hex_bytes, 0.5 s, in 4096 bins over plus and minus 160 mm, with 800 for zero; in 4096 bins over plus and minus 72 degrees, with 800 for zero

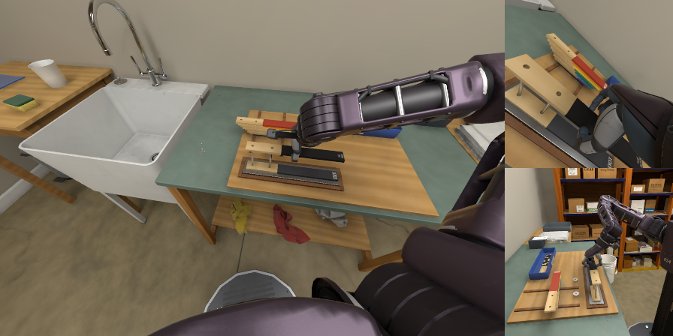R 116 346 329, 0 100 -1, 16 1 99, 19, tips 14 17 91, 15 59 92, 6 38 53, -9 35 47, -18 36 43. Base. Camera 1305, 0 78 62, 100 0 0

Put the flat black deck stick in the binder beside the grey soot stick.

7FE7FF889800800800F5C800800800800800800800800800800800800800800800800800800
